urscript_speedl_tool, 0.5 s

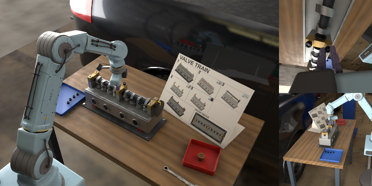R -102 835 1054, 0 100 0, -12 0 -99, 12. Base. Camera 1030, 0 64 77, 100 0 0

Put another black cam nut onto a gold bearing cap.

speedl(in_tool([0.011, 0.006, 0.000, 0.00, 0.00, 2.05]), a=5)
rq_move(255)
set_base([0.000, 0.000, 0.000])
